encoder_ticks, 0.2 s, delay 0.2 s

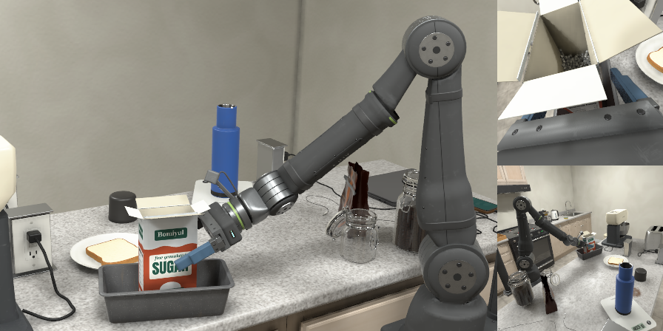R joints 41 16 118 118 28 -135, 478 -278 1032, 87 -21 -45, -24 -97 0, 101. Camera 1027 781 1566, -53 -80 -29, -84 55 4
2516,2226,3394,3396,2364,515,101

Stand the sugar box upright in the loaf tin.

2547,2162,3430,3311,2373,588,101
